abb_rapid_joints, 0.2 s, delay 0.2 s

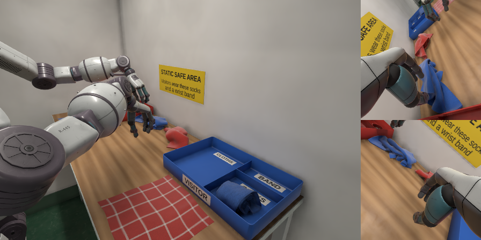R joints 41 41 -53 111 30 -67 38, 626 -104 101, 2 2 -100, 95 33 2, 41, tips 21 27 153, 30 89 155, 6 88 155. L joints 50 33 -33 74 76 -73 -68, 783 242 144, 21 1 -98, -19 98 -3, 42, tips 21 -27 153, 30 -88 154, 6 -90 154. Torso joints 570. Base. Camera 298 -887 477, 54 76 -36, 82 -57 1
T_ROB_R: MoveAbsJ [40.7,40.8,-52.5,111.0,29.5,-66.6,37.7], vmax, fine, tool0;
T_ROB_R: g_MoveTo 41.0;
T_ROB_R: Set_thumb [21.0,27.3,153.3];
T_ROB_R: Set_index [29.6,89.1,154.5];
T_ROB_R: Set_middle [6.0,88.5,154.8];
T_ROB_L: MoveAbsJ [50.3,33.2,-32.7,73.6,75.9,-73.5,-68.0], vmax, fine, tool0;
T_ROB_L: g_MoveTo 42.0;
T_ROB_L: Set_thumb [21.2,-26.7,153.0];
T_ROB_L: Set_index [30.1,-88.4,154.5];
T_ROB_L: Set_middle [5.7,-89.8,154.1];
Set_torso [569.6];
Set_base [0.0,0.0,0.0];

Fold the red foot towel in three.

T_ROB_R: MoveAbsJ [42.0,35.7,-51.1,101.2,21.0,-68.7,46.9], vmax, fine, tool0;
T_ROB_R: g_MoveTo 41.5;
T_ROB_R: Set_thumb [20.9,27.5,153.3];
T_ROB_R: Set_index [29.6,89.7,154.5];
T_ROB_R: Set_middle [6.0,88.8,154.3];
T_ROB_L: MoveAbsJ [49.7,29.5,-35.6,78.3,71.8,-72.5,-60.1], vmax, fine, tool0;
T_ROB_L: g_MoveTo 38.3;
T_ROB_L: Set_thumb [21.0,-27.7,153.4];
T_ROB_L: Set_index [29.9,-88.2,154.9];
T_ROB_L: Set_middle [5.7,-88.8,154.1];
Set_base [0.1,0.0,0.0];
